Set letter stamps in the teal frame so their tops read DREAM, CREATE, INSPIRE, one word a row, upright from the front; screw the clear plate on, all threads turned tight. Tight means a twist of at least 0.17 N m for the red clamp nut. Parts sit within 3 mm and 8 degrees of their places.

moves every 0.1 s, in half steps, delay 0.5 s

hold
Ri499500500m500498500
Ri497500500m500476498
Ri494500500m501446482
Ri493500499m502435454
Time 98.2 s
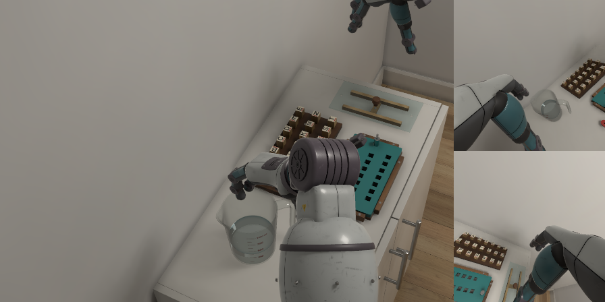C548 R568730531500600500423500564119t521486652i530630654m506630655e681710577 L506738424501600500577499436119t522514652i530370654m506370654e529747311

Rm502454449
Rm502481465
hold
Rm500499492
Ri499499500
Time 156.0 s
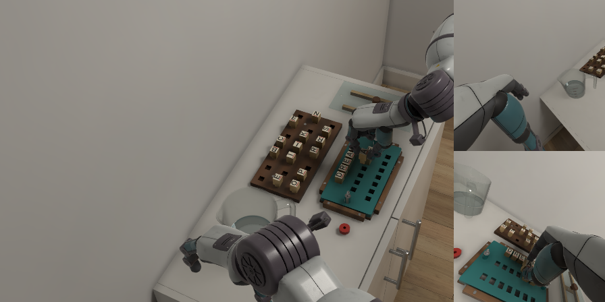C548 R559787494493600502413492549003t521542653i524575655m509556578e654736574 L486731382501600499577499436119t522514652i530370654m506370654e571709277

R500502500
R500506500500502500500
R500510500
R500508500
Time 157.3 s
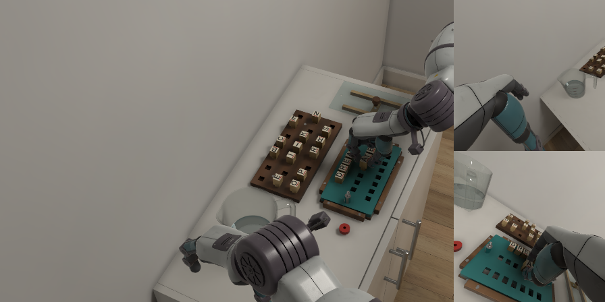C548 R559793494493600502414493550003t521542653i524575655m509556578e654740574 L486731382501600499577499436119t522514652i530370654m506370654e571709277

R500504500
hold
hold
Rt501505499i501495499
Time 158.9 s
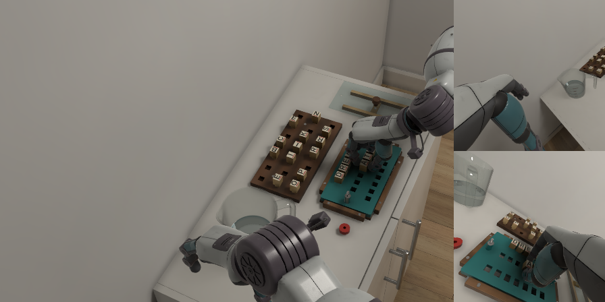C548 R559796494493600502414493550007t521539653i524577655m509556578e654743574 L486731382501600499577499436119t522514652i530370654m506370654e571709277

R474456496e481472496
R447460491500498500500t501499500i500499501m500499505e462476486
R417480487i500497501m500499507e440488476
R397494485500498500500m500500507e426496465
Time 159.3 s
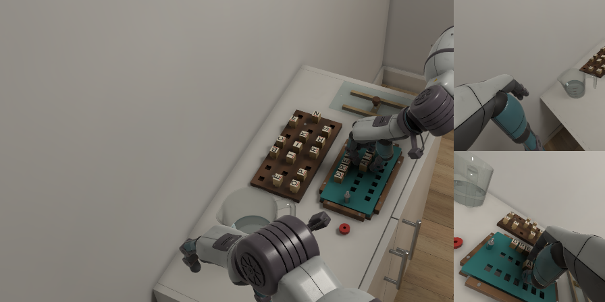C548 R559796494493600502414493550011t521536653i523579654m509556578e654742574 L486731382501600499577499436119t522514652i530370654m506370654e571709277

R391500483m500497506e423500461
R391500483501496503500m500498505e427500458
R393500484m500499504e431502459
R395500484e436502459
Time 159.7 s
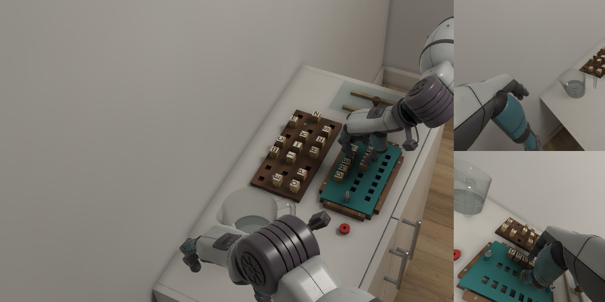C548 R553789493493600502414493550012t521536653i523583655m509555580e650737572 L486731382501600499577499436119t522514652i530370654m506370654e571709277

R402504485501498503500m500501502e438504456
R418514488m500501502e453508465
R446530493501498503500
R472536497m499501502
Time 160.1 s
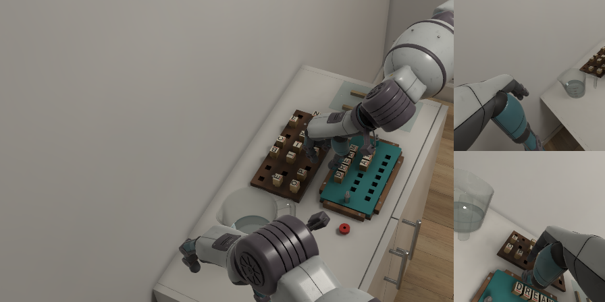C548 R531788490494600502413494548010t521535653i523580655m509552589e634736564 L486731382501600499577499436119t522514652i530370654m506370654e571709277

R491530499
R500522500
hold
R500506500
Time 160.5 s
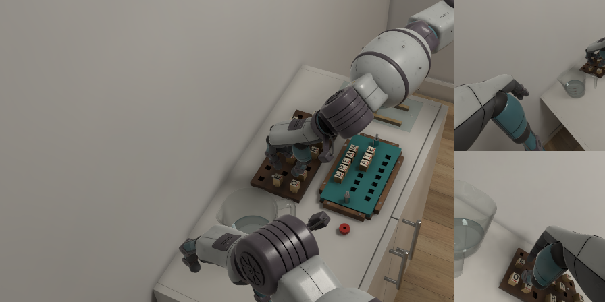C548 R510789487494600502412493547011t521535653i523580655m509553591e621737555 L486731382501600499577499436119t522514652i530370654m506370654e571709277

hold
hold
hold
Rt500504500i501495500
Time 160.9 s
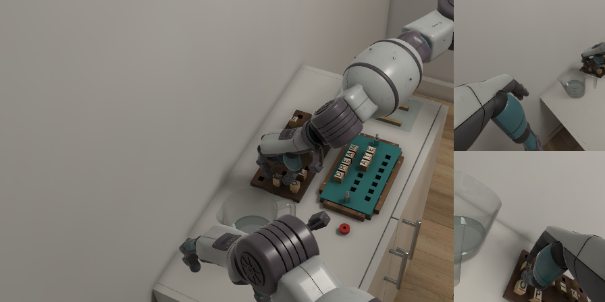C548 R507795487493600503412493546011t521535653i523580655m508554593e619741554 L486731382501600499577499436119t522514652i530370654m506370654e571709277

R499502502t500505500i501494500
R499500502t500505500i501494500
R500498500t500505500i501495500
R500488500t500502499i500496499m500500499
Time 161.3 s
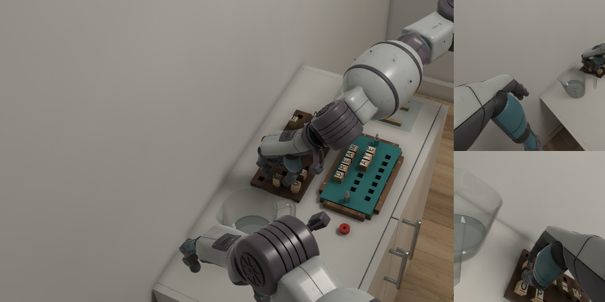C548 R506796486493600503412492546011t521535653i523580655m508554593e619742554 L486731382501600499577499436119t522514652i530370654m506370654e571709277

R503474499t501506498i501493497m501500497
R507452500t501509497i501490496m501499496e504468505
R518438501t501510497m500500496e509458508
R550446502m500500496e527468521
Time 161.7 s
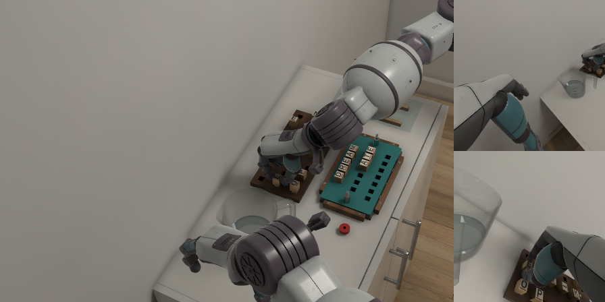C548 R506796487493600503412492546005t521539654i524575656m508554593e619742554 L486731382501600499577499436119t522514652i530370654m506370654e571709277

R584466504500502500500m500500496e545482534
R604486506m500500496e557492541
R610496508499502497500e561496542
R611502506m500500496e562498537
